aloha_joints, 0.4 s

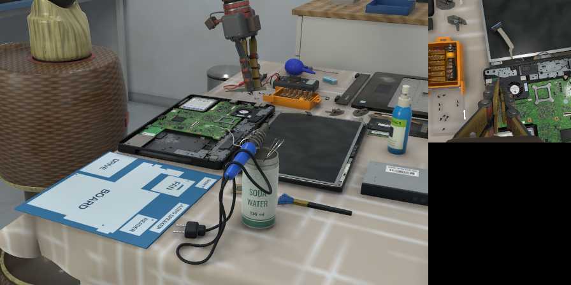R joints 16 13 21 114 -11 18 24, 541 -164 79, 21 -12 -97, -50 -87 0, 1. Torso joints 89. Base. Camera 416 -1443 457, 2 92 -39, 100 -2 1
[0.281, 0.231, 0.370, 1.983, -0.192, 0.318, 0.417, 0.01, 0.089, 0.000, 0.000, 0.000]

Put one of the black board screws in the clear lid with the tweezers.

[0.307, 0.230, 0.367, 1.986, 0.231, 0.356, -0.578, 0.00, 0.089, 0.000, 0.000, 0.000]
